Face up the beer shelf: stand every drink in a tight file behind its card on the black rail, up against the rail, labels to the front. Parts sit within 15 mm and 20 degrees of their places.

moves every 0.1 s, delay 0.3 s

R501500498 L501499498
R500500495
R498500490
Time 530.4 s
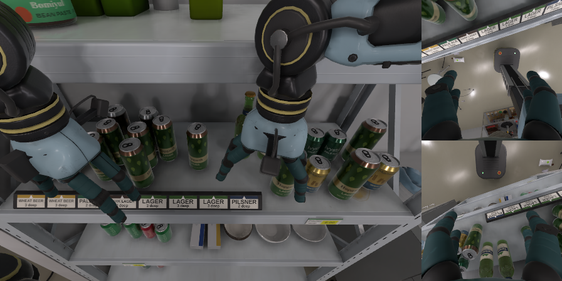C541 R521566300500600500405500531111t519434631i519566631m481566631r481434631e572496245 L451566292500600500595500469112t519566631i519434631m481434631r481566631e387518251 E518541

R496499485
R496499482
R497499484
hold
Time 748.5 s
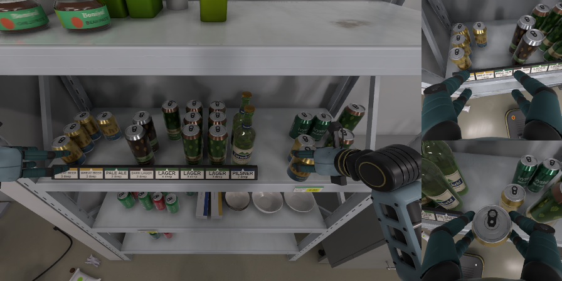C545 R569604335490572569599500515052t519466631i519535631m481535631r481464631e596611240 L399589321510571570599499486072t519544631i519456631m481456631r481545631e396607233 E500545

hold
hold
B500505500
B500514500
B500525500
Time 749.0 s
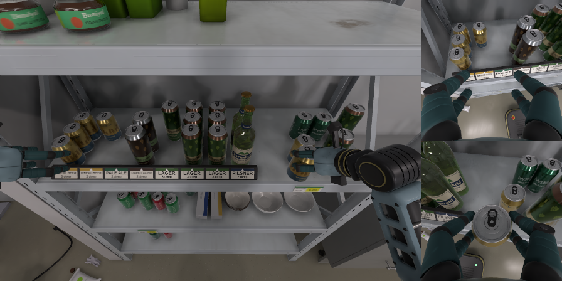C545 R569604335489572569599500515052t519466631i519535631m481535631r481464631e596611240 L399589321510571570599499486072t519544631i519456631m481456631r481545631e396607233 E500545

B499534500
B499543500
B499550501
B499555501
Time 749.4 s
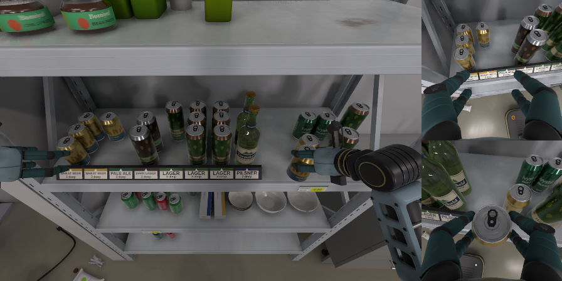C545 R568605335489572569599501515052t519466631i519535631m481535631r481464631e595611240 L398588321510571570599500486072t519544631i519456631m481456631r481545631e395607233 E500545

B499558500
B500560500
B500560500
B499558501
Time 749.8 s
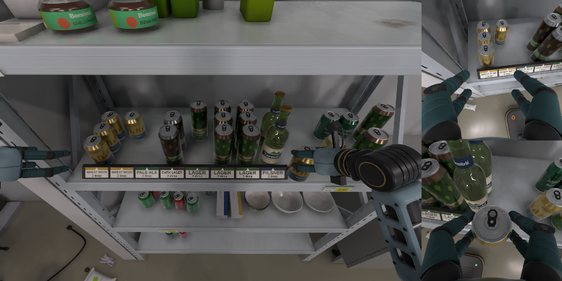C545 R568604335489572569599500515052t519466631i519535631m481535631r481464631e596611240 L399589321510571570599499486072t519544631i519456631m481456631r481545631e396607233 E500545

B499555501
B499549500
B499542500
B499534500
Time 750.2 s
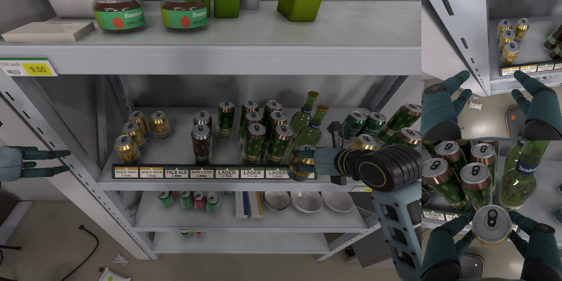C545 R569604335489572569599500515052t519466631i519535631m481535631r481464631e596611240 L399589321510571570599499486072t519544631i519456631m481456631r481545631e397607233 E500545

B500525500
B500515500
hold
hold
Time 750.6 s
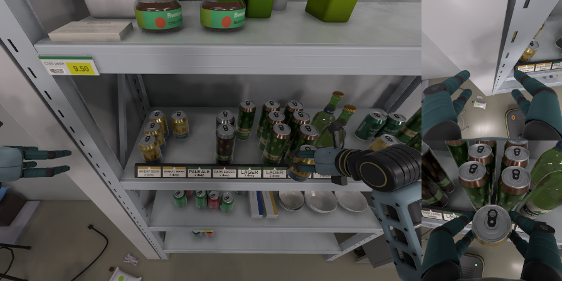C545 R569604335490572569599500515052t519466631i519535631m481535631r481464631e598611240 L400589321511571570599499486072t519544631i519456631m481456631r481545631e398607233 E500545

hold
hold
R498498498500500500500
hold
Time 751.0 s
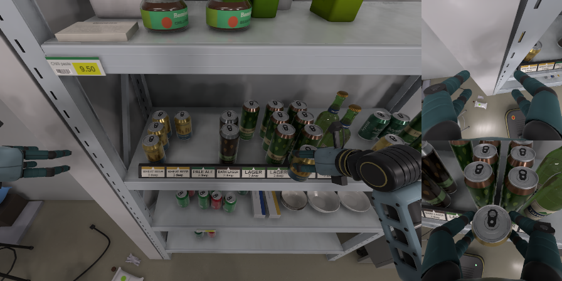C545 R569604335489572569599500515052t519466631i519535631m481535631r481464631e596611240 L400588321510571570599500486072t519544631i519456631m481456631r481545631e396607233 E500545

hold
hold
hold
R493500499
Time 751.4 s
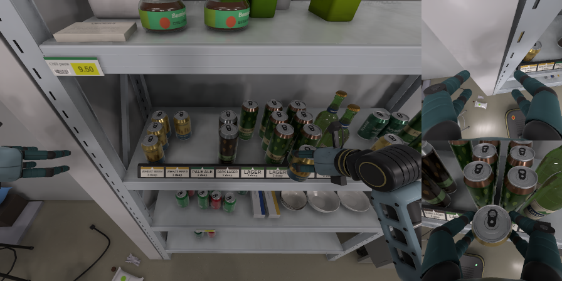C545 R569604335489572569599500515052t519466631i519535631m481535631r481464631e596611240 L399589321510571570599499486072t519544631i519456631m481456631r481545631e396607233 E500545

R482502500i501477495m501477495r501523495
R471502500i501477495m501477495r501523495
R464502500500499500500i501477495m501477495r501523495
R454500500i501478495m501477495r501523495
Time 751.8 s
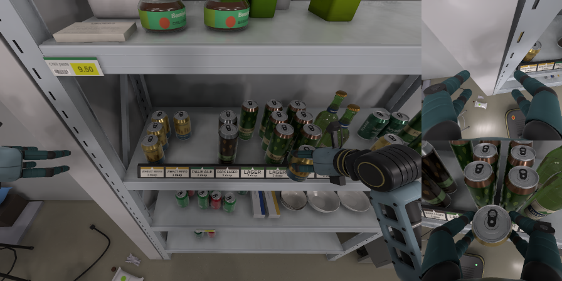C545 R567604335489572569599500515052t519466631i519535631m481535631r481464631e596611241 L399588321510571570599500486072t519544631i519456631m481456631r481545631e396607233 E500545

R446499499i501477495m501477495r501523495
R439498498i501477495m501477495r501523495
R437498498501498501500i501478495m501477495r501523495
R436498498i501478495m501477495r501523495
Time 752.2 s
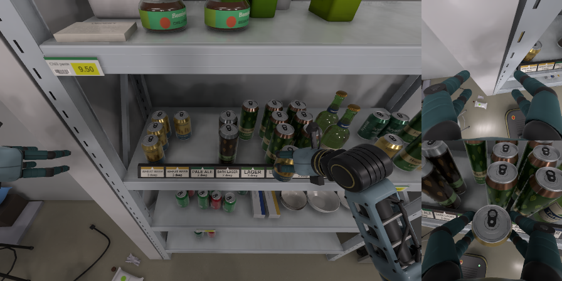C545 R555606336489572569599500516052t519466631i519535631m481535631r481464631e592613245 L399589321510571570599500486072t519544631i519456631m481456631r481545631e396607233 E500545

R436499499500498501500i501478495m501477495r501523495e464503529
R436499499t499514497i501478495m501477495r501523495e462500529
R437499501i501478495m501477495r501523495
R439498506500498501500i501478495m501477495r501523495
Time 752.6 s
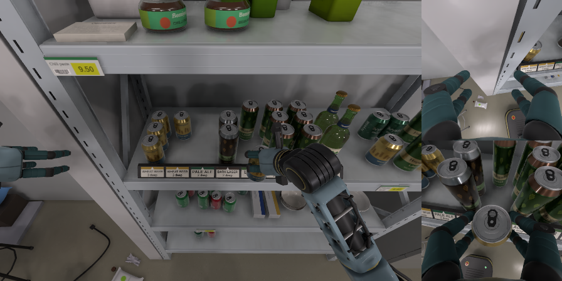C545 R533606336489572569599500517052t519466631i519535631m481535631r481464631e582615255 L399589321510571570599500486072t519544631i519456631m481456631r481545631e396607233 E500545

R441498512i501478495m501477495r501523495
R445498520i501478495m501477495r501523495
R449499528501498500500i501478495m501477495r501523495e462485526
R454499535i501478495m501477495r501523495e465481527
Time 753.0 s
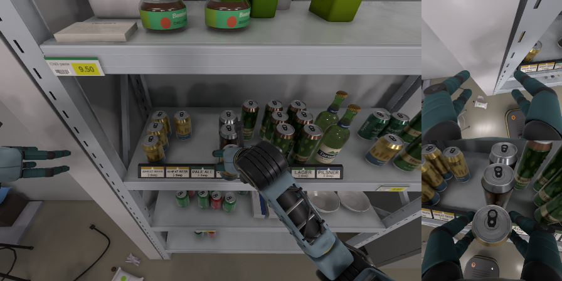C545 R512606338488572568598500517052t519466630i519535631m481535631r481464631e569615264 L399589321510571570599499486072t519544631i519456631m481456631r481545631e397607233 E500545

R458499539500498501500i501478495m501477495r501523495e467478526
R460498541i501478495m501477495r501523495e467476525
R462499542500498502500i501478495m501477495r501523495e468474523
R465504541501498501500i501478495m501477495r501523495e471474519
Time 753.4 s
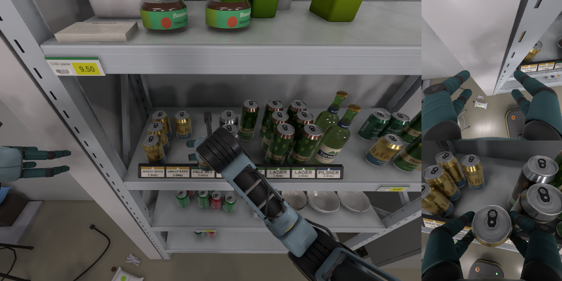C545 R494606348488572568598499519052t519466630i519535631m481535631r481464631e555611273 L399589321510571570599499486072t519544631i519456631m481456631r481545631e397607233 E500545

R468511539i501478495m501477495r501523495e473474515
R471518537i501478495m501477495r501523495e478474514
R476521534i501478495m501477495r501523495e483472516
R483519528i501478495m501477495r501523495e487476514
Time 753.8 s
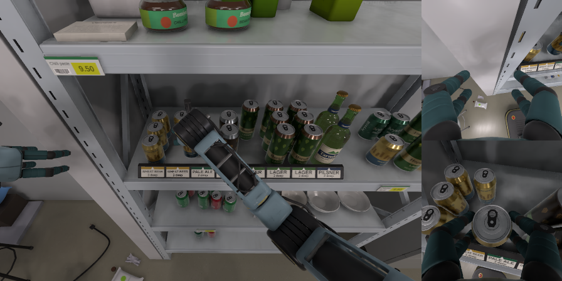C545 R481607363486572568598499520052t519466630i519535631m481535631r481464631e544602281 L400588321510571570599499486072t519544631i519456631m481456631r481545631e397607233 E500545

R490514520500499502500i501478495m501477495r501523495
R495511511i501478495m501477495r501523495
R499509504i501478495m501477495r501523495
R501506500i501478495m501477495r501523495
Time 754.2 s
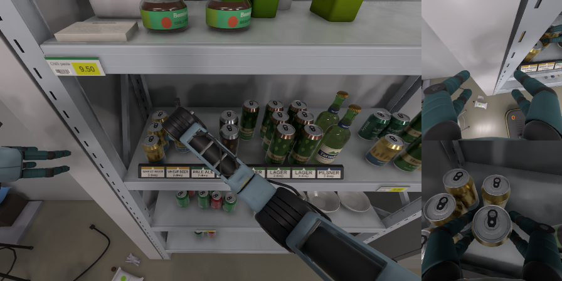C545 R472614374486572568598499521052t519466630i519535631m481535631r481464631e537592286 L400589321510571570599499486072t519544631i519456631m481456631r481545631e397607233 E500545

R502503498i501478495m501477495r501523495
Ri501478495m501477495r501523495
R502501499500500500500
hold
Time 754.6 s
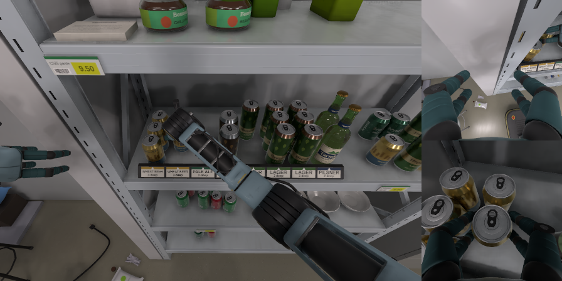C545 R471616377485572568598500522052t519466630i519535631m481535631r481464631e535590287 L400588321510571570599499486072t519544631i519456631m481456631r481545631e397607233 E500545

R502501499
Rt500507499i501489498m501488498r501512498
Rt500499500i500499500m500499500r500501500
R502500499t500498500i500502500m500502500r500498500
Rt500496500i500504500m500504500r500496500
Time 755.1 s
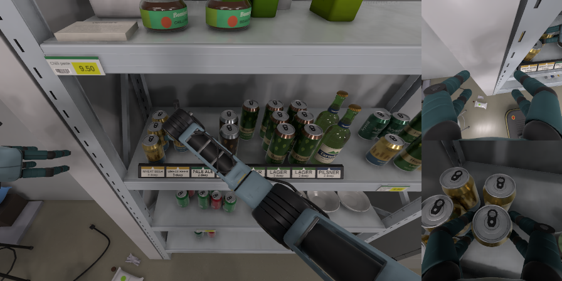C545 R471617377485572568598500522053t519465630i519535631m481536631r481464631e535590287 L400588321510571570599499486072t519544631i519456631m481456631r481545631e397607233 E500545

R502499499t500493500i500507500m500508500r500493500
Rt500492500i500508500r500493500
R502494498t500495501i500505500m500504500r500496500
R503487496501500500500t500499501i500502500r500499500
R503474493503500501500
R503461490505500501500
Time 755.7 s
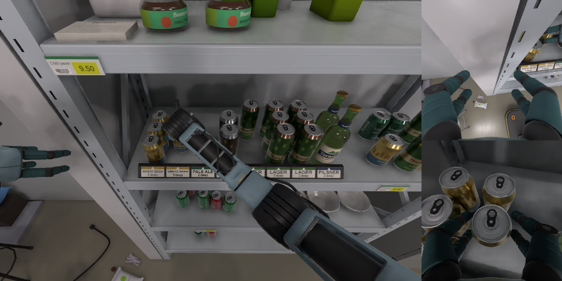C545 R471617377485572568598500522067t519458631i519541631m481542631r481458631e535590287 L400588321510571570599499486072t519544631i519456631m481456631r481545631e397607233 E500545

R507451487507500502500
R514446483510501502500e515505502
R525450479510502502500e523510500
R538459477509503502500e530515498
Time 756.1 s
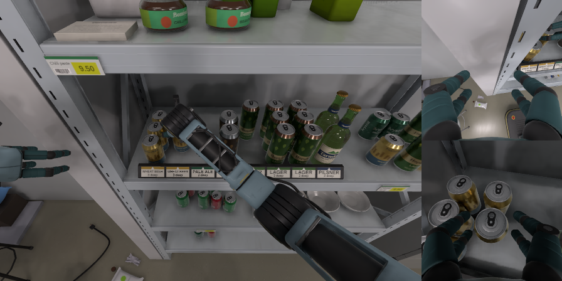C545 R472609375484570570598500522070t519457631i519543631m481543631r481456631e536591287 L400588321510571570599499486072t519544631i519456631m481456631r481545631e397607233 E500545

R550472478506504501500e535517495
R560483481502504500500e538518494
R566492484499505499500e539516492
R568497486497506499500e538514491
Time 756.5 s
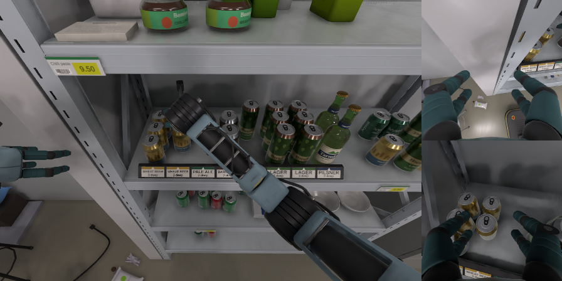C545 R478593369483561577598501520070t519457631i519543631m481543631r481456631e543594287 L400589321511571570599499486072t519544631i519456631m481456631r481545631e397607233 E500545

R568499486496506499500e538512489
R569500486496506499500e538510488
R569499486495506499500e538509487
R570500486495506499500e537507485
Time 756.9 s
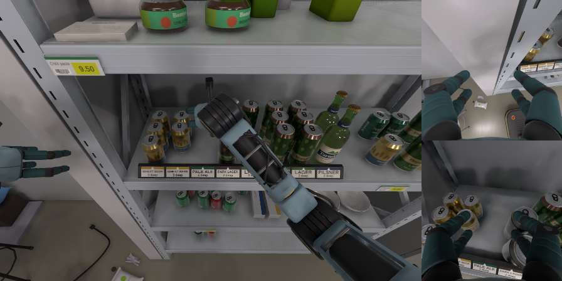C545 R499588364487560579599501516070t519457631i519543631m481543631r481456631e556601285 L400588321511571570599499486072t519544631i519456631m481456631r481545631e397607233 E500545

R570500486495506499500e537506484
R570500486496506499500e537504482
R570499486496506499500
R571499485496506499500
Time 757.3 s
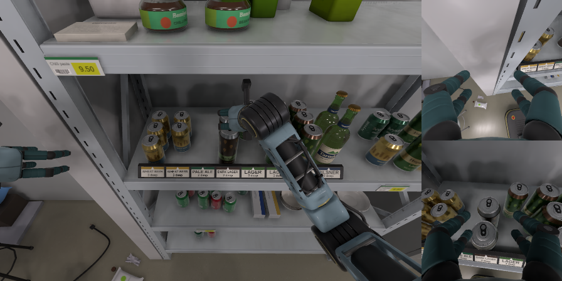C545 R522588359492564577600501509070t519457631i519543631m481543631r481456631e569604280 L399589321511571570599499486072t519544631i519456631m481456631r481545631e397607233 E500545

R571500485496506499500
R571500486496506499500
R570500486497505500500e531498476
R570499486497505500500
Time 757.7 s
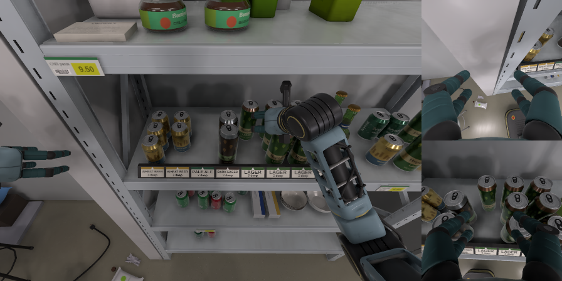C545 R542588355497567574600501504070t519457631i519543631m481543631r481456631e582606273 L399589321511571570599499486072t519544631i519456631m481456631r481545631e397608233 E500545

R570499486498506500500
R570499486499506499500
R571500487500505499500
R571500489500504499500
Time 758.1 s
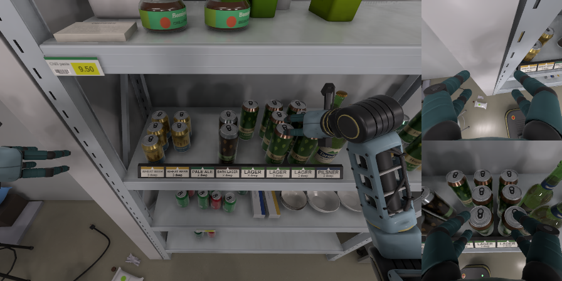C545 R568588350501570572600501498070t519457631i519543631m481543631r481456631e592606265 L399588321511571570599499486072t519544631i519456631m481456631r481545631e396607233 E500545

R571500490500504499500
R571500492
R571500492500503500500e516491487
R571500493500503500500
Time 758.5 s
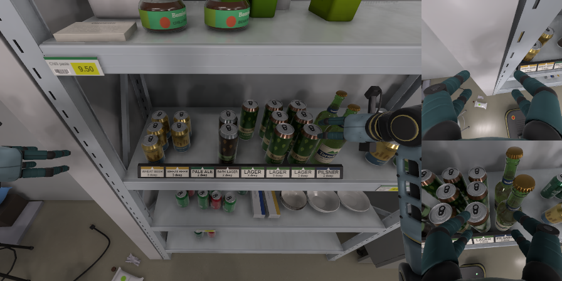C545 R592588347505570571600501492070t519457631i519543631m481543631r481456631e598605256 L399588321511571570599499486072t519544631i519456631m481456631r481545631e396607233 E500545

R570499492500504500500
R570499492
R570499492500503499500
R571499492500503499500
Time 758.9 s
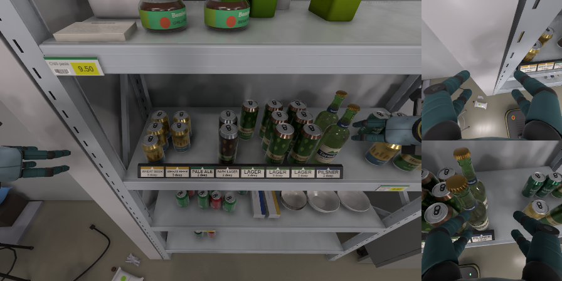C545 R616588344507570571599501490070t519457631i519543631m481543631r481456631e603603251 L399588321510571570599499486072t519544631i519456631m481456631r481545631e396607233 E500545

R570500492500503499500
R570500492500503499500
R568500493500503499500
R566499493500504499500
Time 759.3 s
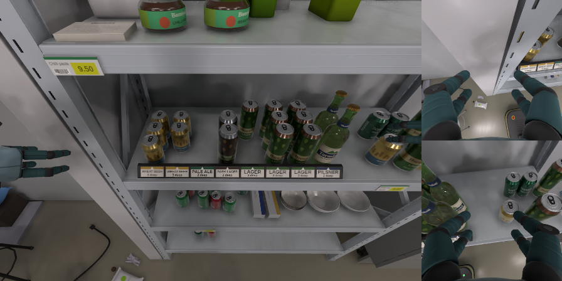C545 R639588342509571570599501487070t519457631i519543631m481543631r481456631e608598251 L399588321510571570599499486072t519544631i519456631m481456631r481545631e396607233 E500545

R557499493
R544499494
R528499495
R514499497
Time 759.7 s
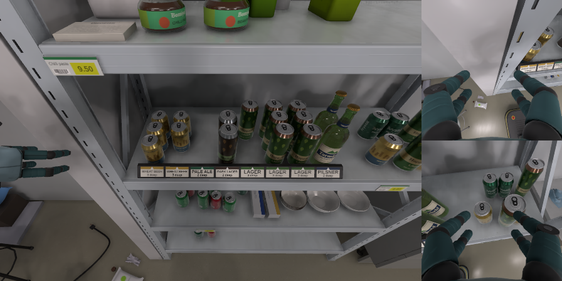C545 R662588340510571570599501485070t519457631i519543631m481543631r481456631e614589253 L399588321510571570599499486072t519544631i519456631m481456631r481545631e396607233 E500545

hold
hold
hold
R500503505t500496500i500504500m500504500r500497500
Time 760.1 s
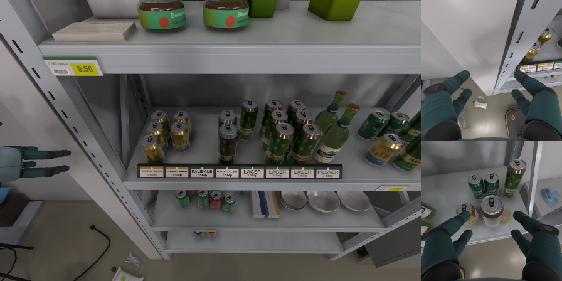C545 R674588339511571570599501483070t519457631i519543631m481543631r481456631e617583255 L399588321510571570599500486072t519544631i519456631m481456631r481545631e396607233 E500545

R502508513
R503514522501501500500i500503500r500497500
R504520528
R504525529
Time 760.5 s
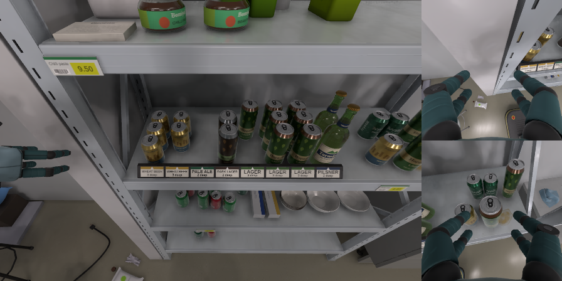C545 R675589339512571570598500482071t519457632i519544631m481544631r481456631e617583255 L399588321510571570599500486072t519544631i519456631m481456631r481545631e396607233 E500545

R503528526
R502526519
R501521511500501499500
R500512505
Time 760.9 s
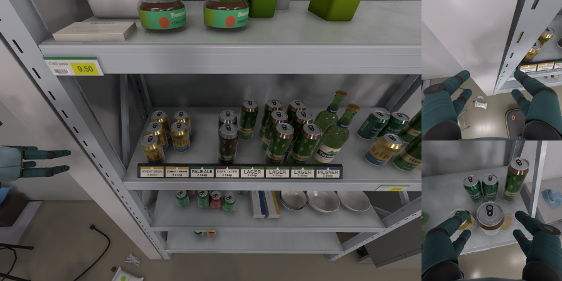C545 R677595348512571570598501482077t519453631i519547631m481547631r481454631e616580261 L399588321510571570599500486072t519544631i519456631m481456631r481545631e396607233 E500545

hold
hold
hold
Rt500505500i500494500m500494500r500505500
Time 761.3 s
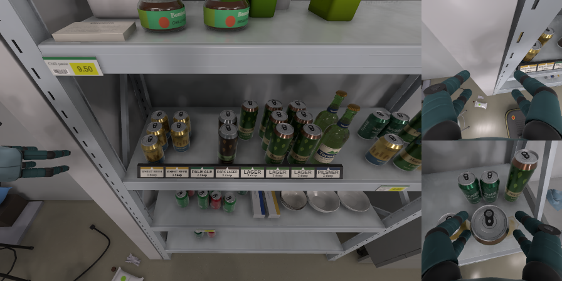C545 R677603353513571570598500481077t519453631i519547631m481547631r481454631e614579265 L399588321510571570599500486072t519544631i519456631m481456631r481545631e396607233 E500545

Rt500511500i500488500m500488500r500511500
Ri500488500m500488500r500511500
Rt500511500i500489500m500489500r500511500
Rt500503499i500494499r500506499
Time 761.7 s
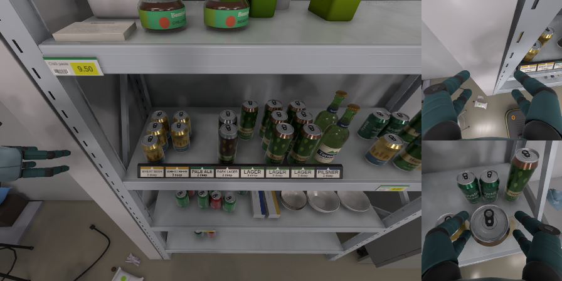C545 R677603354513571570598500481072t519455632i519544631m481545631r481455631e614579265 L399588321510571570599500486072t519544631i519456631m481456631r481545631e396607233 E500545

Rt500509499i500485498m500484498r500516498
Rt500515497i500475494m500473494r500527494
Rt499516497i500475494r500528494
hold
R499497499
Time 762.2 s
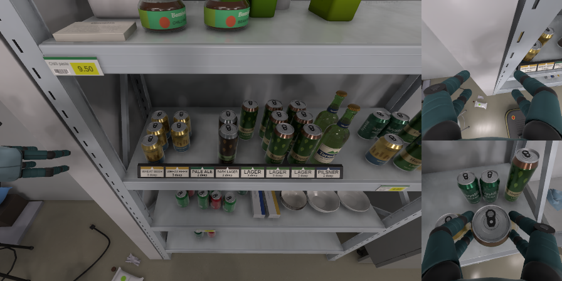C545 R677603354513571570598500481053t519464631i519534631m481535631r481463631e614579265 L399588321510571570599500486072t519544631i519456631m481456631r481545631e396607233 E500545

R499495499500500500500
R500492499499500500500
R500490499
R498491498
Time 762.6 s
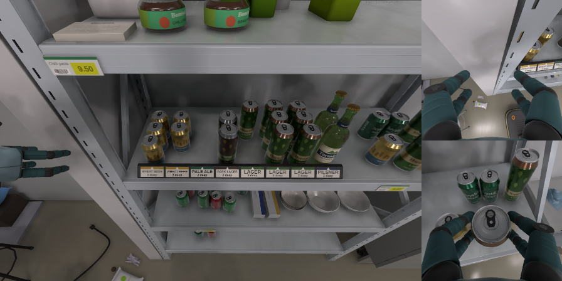C545 R677603354513571569598500481052t519465631i519533631m481535631r481464631e614579265 L399588321510571570599500486072t519544631i519456631m481456631r481545631e396607233 E500545

hold
R497494497
hold
hold
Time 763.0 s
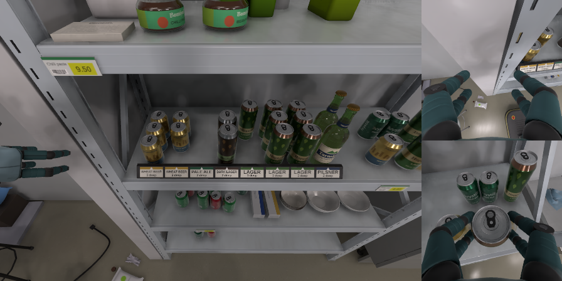C545 R677602353513572568598500481052t519465631i519533631m481535631r481464631e613577265 L399588321510571570599500486072t519544631i519456631m481456631r481545631e395607233 E500545

hold
hold
hold
R496496497
hold
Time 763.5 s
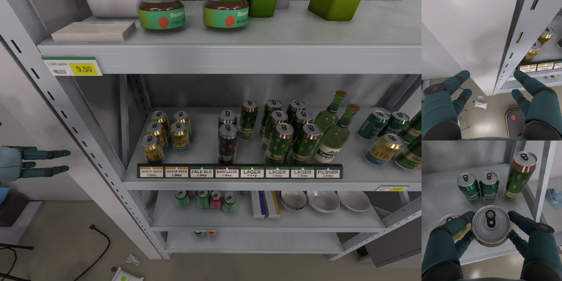C545 R677601353513572569598500481052t519465631i519533631m481535631r481464631e614577265 L399588321510571570599500486072t519544631i519456631m481456631r481545631e395607233 E500545

hold
R498497498
hold
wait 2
R492497491500499500500
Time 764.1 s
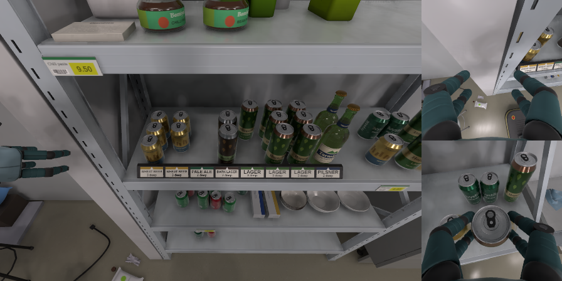C545 R677601353513571569598500481052t519465631i519533631m481535631r481464631e614578265 L399588321510571570599500486072t519544631i519456631m481456631r481545631e395607233 E500545

R486497484500498500500
R482498479
R479498477500497500500
R471498474500497500500e498525470
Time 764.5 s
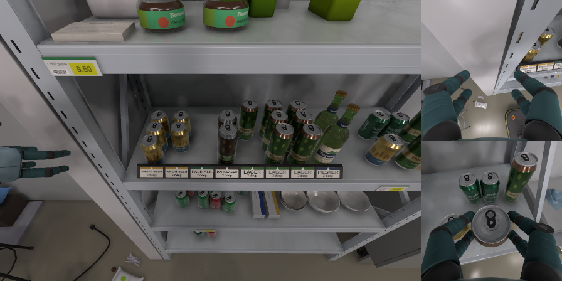C545 R677601353513571569598500481052t519465631i519533631m481535631r481464631e614578265 L399588321510571570599500486072t519544631i519456631m481456631r481545631e395607233 E500545

R461498471500496500500
R448498472500495500500
R439498476500495501500
R436497483500495501500
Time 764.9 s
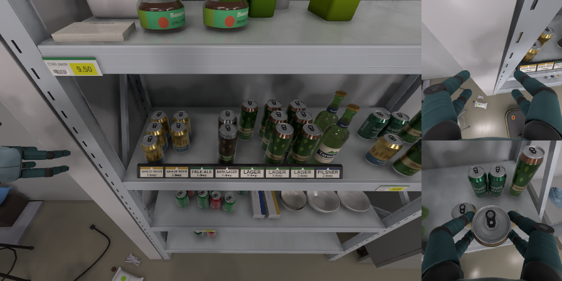C545 R669601345511571569599499484052t519465631i519533631m481535631r481464631e613587256 L399588321510571570599500486072t519544631i519456631m481456631r481545631e395608233 E500545

R438494490499495501500
R440485494499495501500
R441476496500495501500
R442474497500495501500
